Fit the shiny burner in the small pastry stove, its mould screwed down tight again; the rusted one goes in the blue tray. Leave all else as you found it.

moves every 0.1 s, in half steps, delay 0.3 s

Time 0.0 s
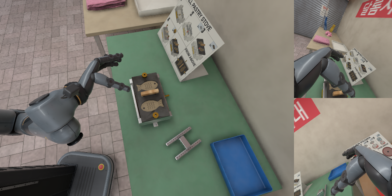C566 R513622162528525593594476477096t517487622i529606624m506607625r482607621e393610095 L480596310586544526527504404096t517513622i529394624m506393625r482393621e376633278

hold
B500500503
B500500512
B500500525
R501500504 L499500503 B500500538
B500500549
B500500558
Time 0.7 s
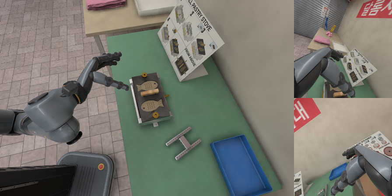C566 R515622167525525593595476481096t517487622i529606624m506607625r482607621e397610096 L476596313585544529530504405096t517513622i529394624m506393625r482393621e374633278

L499500503 B500500566
R499500503 B500500571
L498500501 B500500576
Le501502491 B500500578
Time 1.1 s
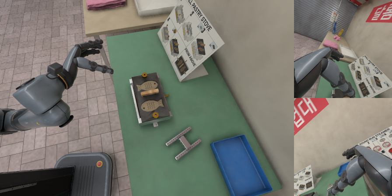C566 R519622192510525596597476497096t517487622i529606624m506607625r482607621e415611102 L457596329579544543545504411096t517513622i529394624m506393625r482393621e362633278

L498500501 B500500579
B500500578
B500500574
R500498500 B500500567
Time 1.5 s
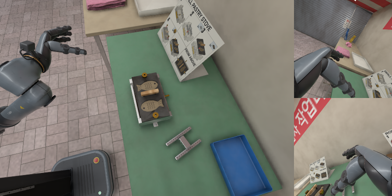C566 R519623227487525596595476519096t517487622i529606623m506607625r482607621e438611115 L427596346567544559564504424096t517513622i529394624m506393625r482393621e346634273

B500500560
B500500551
R501500497 L502500499 B500500541
B500500529
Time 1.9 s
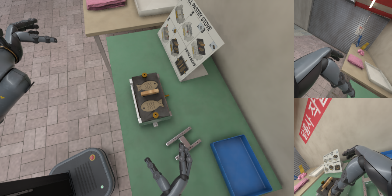C566 R512622257468525591589476538096t517487622i529606624m506607625r482607621e456611131 L397596355554544572579504439096t517513622i529394623m506393625r482393621e333634267

R501500496 B500500517
R501500496 L504500499e496498508 B502500506
B512500500
B528500498
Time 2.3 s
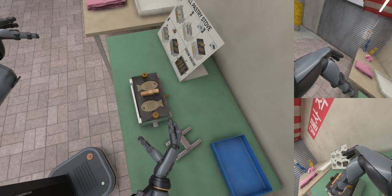C566 R506622270459525588585476546096t517487622i529606624m506607625r482607621e462610140 L383596357547544577584504446096t517513622i529394623m506393625r482393621e328634264

B541500499
B548500500
L508504506 B546500500
B535500500
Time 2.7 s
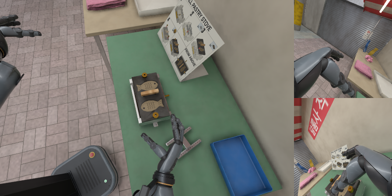C566 R514622275460525588585475546096t517487622i529606624m506607625r482607621e471610146 L391596362547543577584504446096t517513622i529394623m506393625r482393621e335633271

B520500500
R489492491
hold
hold
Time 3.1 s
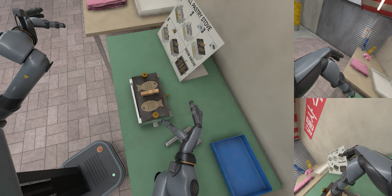C566 R529623286459525588585476546096t517487622i529606623m506607625r482607621e483610155 L405597373546544577584505447096t517513622i529394623m506393625r482393621e348633280

hold
hold
hold
L497498499
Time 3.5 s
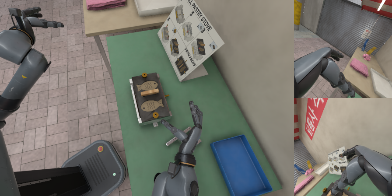C566 R527622285459525588585476546096t517487622i529606623m506607625r482607621e483610155 L404596372547544577584504446096t517513622i529394623m506393625r482393621e348633279

hold
hold
Lr500501500
R501498502497500499500t500506502i499494501m500494500r501494500 L508502499501504502500t500495502i499506501m500506500r501506500
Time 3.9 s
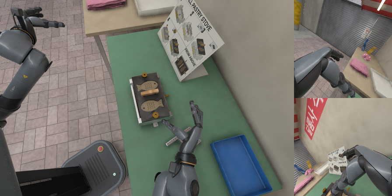C566 R527622285459525588585476546096t517487622i529606623m506607625r482607621e483610155 L404596372547544577584504446096t517513622i529394623m506393625r482393621e348633280

R498496501496500499500t500511502i499489501m500488500r501488500 L516504497500510506500t500489502i499511501m500512500r501512500e499500496
R494492502493502498500t500512501i499489501m500488500r501488500 L527506493500516513500i499512501m500512500r501512500e495498497
R492490502489502497500t500512500i499488500m500488500r501489500 L537510490501522516500t500489500i499512500m500512500r501512500e487494504
R493488504484502495500t500510500i499488500m500488500r501488500 L543510490502528518500t500490500i499512500m500512500r501512500e479492513
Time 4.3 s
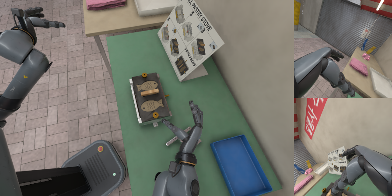C566 R527622285460527587585476547091t517493624i528599625m506601625r483600621e484609154 L406597372548545575582506444091t517507623i528401625m506399625r483400621e348633279

R491490505481504493500t500511500i499489500m500488500r501488500 L546512492500528519500t500490500i499511500m500512500r501512500e479492519
R490492507481504493500t500512500i499489500m500488500r501488500 L546510492500528521500t500489500i499511500m500512500r501512500
R490494507479504494500t500511500i499488500m500488500r501488500 L546510492500530521500t500490500i499512500m500512500r501512500
R490494507479502494500t500510500i500495500m500495500r500495500 L547510489500530519500t500491500i500505500m500505500r500505500
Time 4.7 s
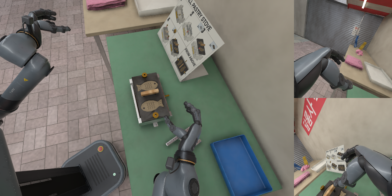C566 R526620286463537585586478547061t517507624i527584625m506585625r484585621e488603152 L415599370555551566569517430062t517494624i527416625m506415625r484416621e344632282

R490496507479502494500t500503500i500495500m500495500r500495500 L547510489500528519500t500491500i500505500m500505500r500505500
R489496506479504494500t500503500m500497500 L548510491500528519500t500490498i499508498m500504499
R489496506479504494500t500502499i500497499m500499499 L548510491500528521500t500500499i500502500m500502500r500502500
R490496507481504493500t501515497i499491498m500496499 L548510491500530521500t500498500i500501500m500501500e495488544
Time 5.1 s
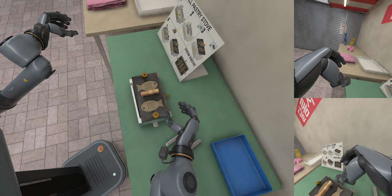C566 R524620287466551579586482548039t517519624i526574625m506575625r485575621e494593152 L425602367559560554549526417041t517482624i526426625m506425625r485426621e342630287

R490496507481504493500t500503500i500498500m500499500 L548510491500530519500t501482496i499508498m500505499e496488545
R490496507479502494500t500510498i500495499m500496499 L548510491500528519500t500500501i500499500m500501500e503488543
R490496507479504494500t499494501i500505501m500501501 L549510491500528519500t500504501e507488542
R492498507479504494500 L549510491502528518500e510488543
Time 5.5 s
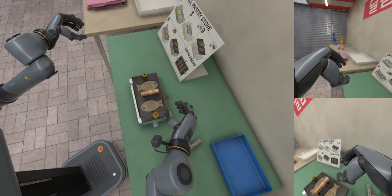C566 R521620288472564572587485548025t518528622i525567624m506571624r485572621e500583154 L436604365560569542526533409028t517474623i525432624m506429624r485428621e342628296

R489498506479502494500m500502501 L547510489502530520500m500499500
R488496508479502494500 L547510489500530521500i500499500m500499500
R488496508479504494500 L548510491500528519500
R488498508479504494500 L549510491500528519500
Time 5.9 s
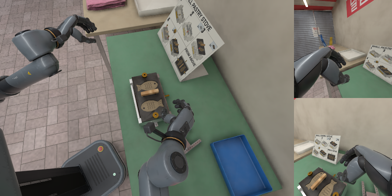C566 R520620289476575562587488548032t517523623i526572625m506572625r485572621e504575158 L446607362556577530501536407033t517478624i526429624m506429624r485428621e344626306

R490500507479504494500 L549510491500528521500
R490498507479504494500 L549508491500528519500
R488498508479502494500 L549510491500528519500
R488496510479502494500e515484539 L549510491500528519500
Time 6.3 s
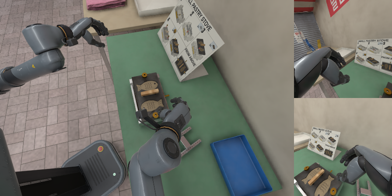C566 R517620291482585550588491547033t517522623i526572625m506572625r485572621e507572164 L457610360549585519476534409034t517478624i526428624m506428624r485428621e349622316

R488498510479504494500e515484539 L549510491500528521500e534474546
R490498507479504494500 L551510490500528521500e537472543
R490498507479504494500 L551510490500528519500e541474537
R490498509481504493500 L551510488500528519500
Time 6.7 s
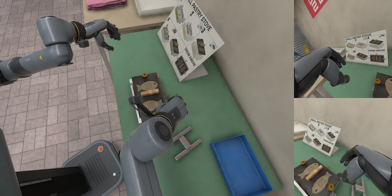C566 R515619292486591538589494546034t517522623i526572625m506572625r485572621e509570170 L466612357540591511455530416034t517478624i526428624m506428624r485428621e355619323

R488500508479502494500 L549510489500530519500
R488498508479502494500 L549510489502528518500
R488496510479504494500 L551512488502528518500
R490498509481504493500 L551512488500528519500
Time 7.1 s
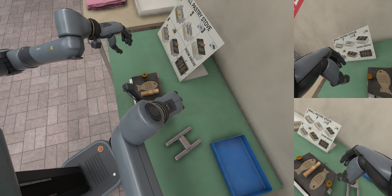C566 R513620293492597522590497544034t517522623i526572625m506572625r485572621e512567181 L478615355525597504432520430034t517478624i526428624m506428624r485428621e367612333

R490500507481504493500 L551510488500528519500
R492500507484504495500 L549510489500528519500
R494498506486502496500 L545510490501526516500
R495500504489500497500 L535506491500520513500
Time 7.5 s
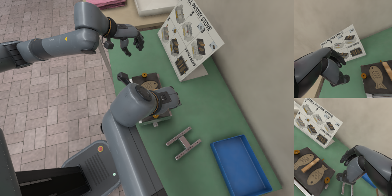C566 R511620294497600508591499542034t517522623i526572625m506572625r485572621e513566191 L489618352511599500417509446034t517478624i526428624m506428624r485428621e379607338

R496500501493500498500 L523502493501512508500
L510500497
L502500499500502500500
R498498501
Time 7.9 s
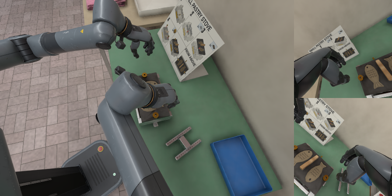C566 R510620295500600500591500541034t517522623i526572625m506572625r485572621e513565196 L496620350500600500409500459034t517478624i526428624m506428624r485428621e388603339

hold
hold
hold
R499504498 L499504498
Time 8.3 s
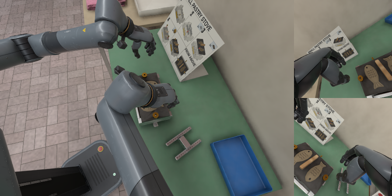C566 R510619295500600500591500541034t517522623i526572625m506572625r485572621e513565196 L496620350500600500408500460034t517478624i526428624m506428624r485428621e389602339

R499514498e500510500 L499514498e499512503
R500530500e500526500 L499528498e501528502
R500544500e500540500 L500542500e500540500
R501552502e500546500 L501552502e497544499
R500548500e500546500 L500548500e499544498
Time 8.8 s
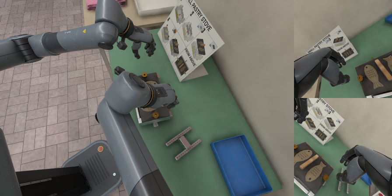C566 R510622295500600500591500541034t517522623i526572625m506572625r485572621e513568196 L496622350500600500408500460034t517478624i526428624m506428624r485428621e388605339

R500538500e500542500 L500540500e500540500
R500538500e500540500 L500538500e500540500
R500540500e500540500 L500540500e500540500
R500540500e500540500 L500540500e500540500
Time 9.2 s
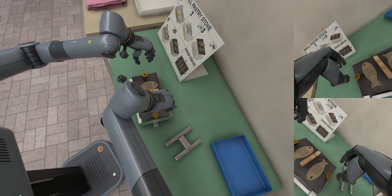C566 R510631295500600500591500541034t517522623i526572625m506572625r485572621e513575196 L496631350500600500408500460034t517478624i526428624m506428624r485428621e388613339

R500538500e500538500 L500538500e500540500
R499538498e500538500 L500536500e500540500
R498532501e500536500 L500532500e503538501
R498524501e500532500 L499524498e503532503
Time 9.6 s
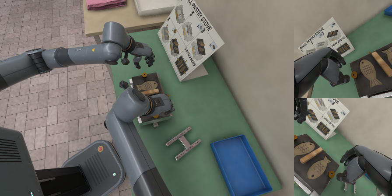C566 R510641295500600500591500541034t517522623i526572625m506572625r485572621e513586196 L497641350500600500408500460034t517478624i526428624m506428624r485428621e388623339

R500510500
hold
L498500501
hold
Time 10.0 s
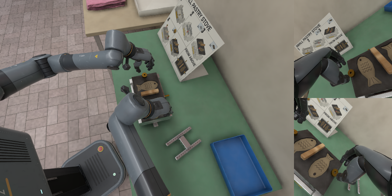C566 R510647295500600500591500541034t517522623i526572625m506572625r485572621e513592196 L497647350500600500408500460034t517478624i526428624m506428624r485428621e389630339

hold
R500508500 L502508499
R498516501 L503516497
R496528499 L503528497
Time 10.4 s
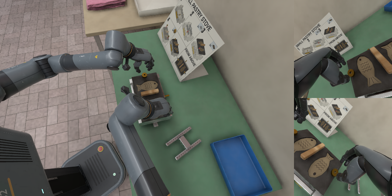C566 R510647295500600500591500541034t517522623i526572625m506572625r485572621e513592196 L496647350500600500408500460034t517478624i526428624m506428624r485428621e388630339

R496538499 L503536497
R498542501 L501540497500498500500
R500540500 L501538497
R499530498 L500528500
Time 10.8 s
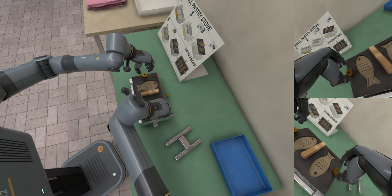C566 R509651295500600500591500541034t517522623i526572625m506572625r485572621e513595197 L497651350500600500408500460034t517478624i526428624m506428624r485428621e388631338

R499520498 L500516500
L500508500
R500502500
hold
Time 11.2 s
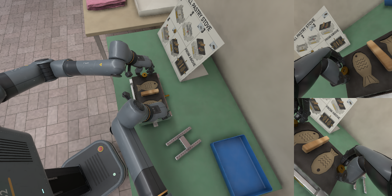C566 R509659295500600500591500541034t517522623i526572625m506572625r485572621e512598197 L497658349500600500409500459034t517478624i526428624m506428624r485428621e387634337

hold
R494500513 L494500513
R491498524 L491498524500502500500
R510498530499502498500e497496530 L508498531
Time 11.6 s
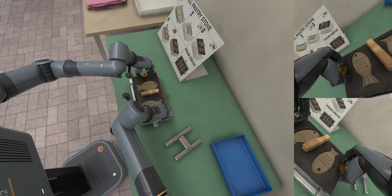C566 R509659295500600500591500541034t517522623i526572625m506572625r485572621e512599197 L497659349500600500409500459034t517478624i526428624m506428624r485428621e387634337

R530498528e498492521 L527500527
R525500498e502494493 L526500496
R512500467e505498463 L514500466
R517498455e505496456 L519498454
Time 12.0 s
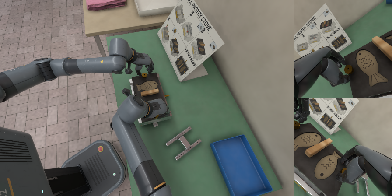C566 R511659301501600499592500540034t517522623i526572625m506572625r485572621e512598202 L499659355500600500408500460034t517479624i526428624m506428624r485428621e389632338

R527500454e504490455 L526498450t505496500
R501502449t495505500e503492457 L499498450t507492499
R463504455t496508499e501500470 L463500457t505490499
R450502495t499504500e499508504 L450502495t501497500
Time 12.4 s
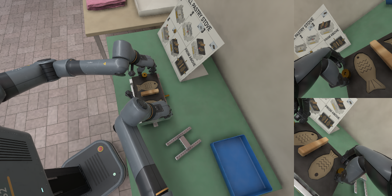C566 R513659294501600500592499540040t519515624i526572625m506572625r485572621e513597195 L501659349500600500408500460041t514485624i526428624m506428624r485428621e392633336

R462496539t501500500e498508545 L460496538t499501500
R469498560e495510558 L468500557r500504499
R471500560501496502500i499493499e493508557 L473504559501498502500m500507499
R508498546e496500533 L509504548t499501500m500506499
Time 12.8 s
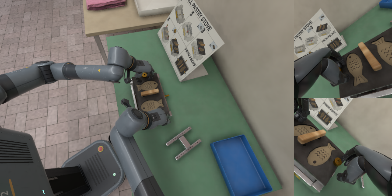C566 R508659291501600500592499539036t516522624i526578625m506572625r485572621e512598195 L496658345501600500408501461036t518477623i526428624m506422626r485426621e385635337

R546498527i500499500m500494499 L548500531i499507500m500501500
R546498494 L548498493i500502500
R528500462500502500500 L530500461
R520500452m500501500 L523498453
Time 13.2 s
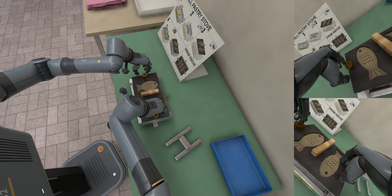C566 R509659302500600500591500541034t517521624i526571625m506572625r485573621e512598203 L497659356500600500409500460034t517479623i526428625m506429624r485428621e387632338

R525500452m500501500 L527496452t505497500
R499502450t494505499e503492457 L499498450t506493500
R465504457t495508499e502494472 L463500455500500500500t505491500
R453502496t499503500 L453502496t501497500
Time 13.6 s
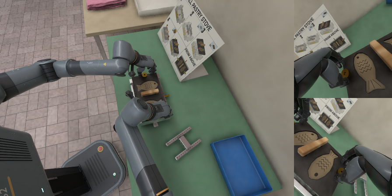C566 R513659294501600500591500540040t519515624i526572625m506572625r485573621e513598195 L501659349500600500409500459040t514485624i526429625m506428625r485428621e392633336

R462496539 L462498539t499500500
R468498558t502499500 L466500559
R471500560501496502500 L471504562r500502500
R507498548i499494499m500497499 L507502548m500506499
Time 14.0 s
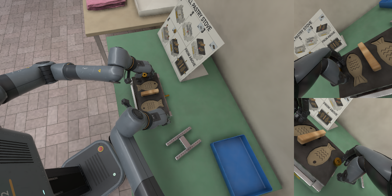C566 R508659291501600500592499539036t516522624i526578625m506572625r485573621e512598195 L496658345501600500408501461036t518477623i526428625m506423626r485426621e386635336

R547498529i500499500m500494499e499494511 L548500531i499506499m500501499
R546498494e503490484 L549498495
R528502462e506490460 L530500461m500499500
R521500453502502499500 L522498451i500499500
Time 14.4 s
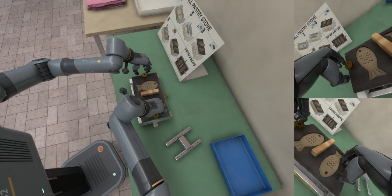C566 R509659302500600500591500541034t517521624i526571625m506572624r485573621e511599203 L497659356500600500408500460033t517478623i526428625m506429624r485428621e387633338

R525500452499502498500t495501500 L526496450t505497500
R499502450t494505499m500501500 L499498452t507493500
R465504457t495508499 L463500457t505492499
R452502494t499503500 L451502497t501498500
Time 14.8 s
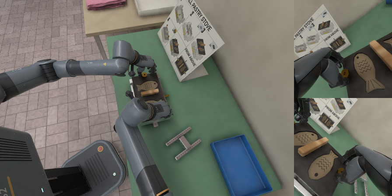C566 R513659294500600500591500540040t520515624i526572625m506571625r485573621e513597195 L501659349500600500408500460040t514484624i526428624m506428624r485428621e392633336

R462496537t501500500e498502545 L460498540t499500500e465492515
R468498558 L466502559
R469500562 L471504560m500506499
R508498550i499494499 L509502548i500503500m500506499
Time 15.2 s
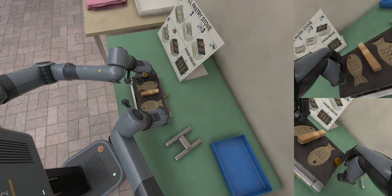C566 R508659290501600500592499539036t516522624i526578626m506572625r485573621e512598194 L496658345501600500408501461036t518478623i526428624m506422625r485426621e386635336

R548496531i500498500m500493499 L548500531500498500500i499507500m500501500
R547498496i500500499m500497499 L549498495i500503500
R527502460i500501500m500499500e507490456 L530500461
R520500452e506488454 L523498453i500499500
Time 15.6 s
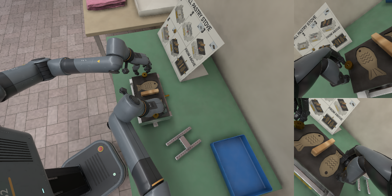C566 R509659302501600500592500540034t517522623i526571625m506573625r485573621e511599203 L497659356500600500409500460033t517478623i526428625m506429624r485428621e387632338

R525498452e504490455 L527496452i500499500
R499500452t495505499e502494461 L499498450500502500500t506493500
R465504457t496507499e500498475 L463500457t505492500
R453502496t499503500 L453502496t501498500
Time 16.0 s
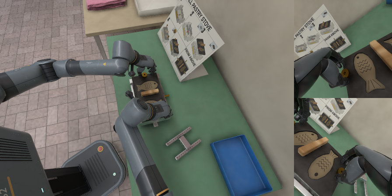C566 R513658294500600500591500541039t519516624i526572625m506572625r485573621e513597195 L501659349500600500409500459040t514485624i526428625m506428625r485428621e392633336

R462496539t501501500 L460498540499498498500t499500500
R469498560t501499500 L468500558
R468500558t501499500i499493499 L468504558t499501500m500506499
R488498535i499494499 L490502535501498502500m500506499
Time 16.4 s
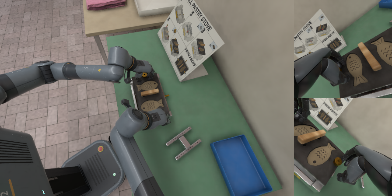C566 R508659291501600500592499539036t516522623i526578625m506572625r485573621e512598194 L496658345501600500408501461036t518478624i526428625m506422626r485426621e386635336

R515498508i500499500m500493498 L514500510i499507499m500501499
R525498486m500495498 L528496483i499506499
R523500472m500498499e505488471 L525498473m500499500
R512500477m500500501 L514500479
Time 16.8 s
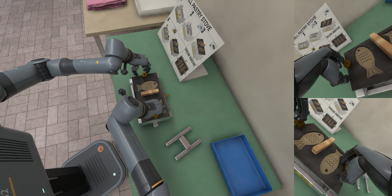C566 R505659299500600500592500540034t517521623i526571624m506574625r485574621e511600202 L493659353500600500408500460035t517478624i526426625m506429625r485428621e382634338

R503498491m500501501 L503500491i500500501
R500498500 Li500498500
Li500498500
hold
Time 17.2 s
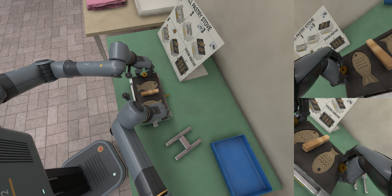C566 R509659295500600500592500540034t517521623i526572625m506572625r485573621e512598197 L497659349500600500409500459033t517479624i526430624m506428624r485428621e387634337

R500500500
R496500508 L497500509
R490498522 L492500521
R501498529 L501500529
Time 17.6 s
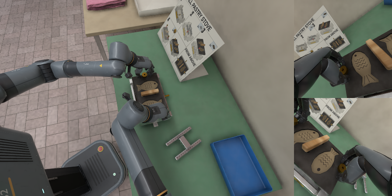C566 R509659295500600500592500540034t517521623i526572625m506572625r485573621e512598197 L497659349500600500409500460034t517479624i526428624m506428624r485428621e387634337

R522500531 L523500533
R529502512 L530500514
R517500480 L517500480
R513498460 L514498458
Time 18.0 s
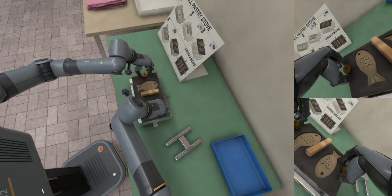C566 R510659300500600500592500540034t517521623i526572625m506572625r485573621e512599202 L498659355500600500409500460034t517479624i526428624m506428624r485428621e389633337

R526500456500500500500t497501500 L525498452t504496500
R516502453t495503500e504488459 L515498449499502498500t507493500
R481504447t494508499e502490461 L479500448t507489499
R454502473t497507499 L454502475t503493499
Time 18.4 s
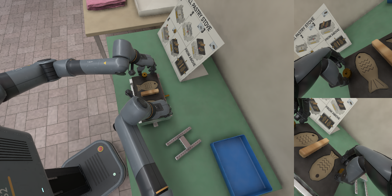C566 R513658296500600500591500541040t521515624i526572625m506572625r485573621e512598196 L501659350500600500409500459042t512486624i526428624m506428624r485428621e392633336

R455498518t500502500 L455498518t499500500
R468496550t502500500 L465498549e471488515
R465500562t502499500 L466504559499498503500e469486516
R489500552i499493499 L489504552m500506499e492488509
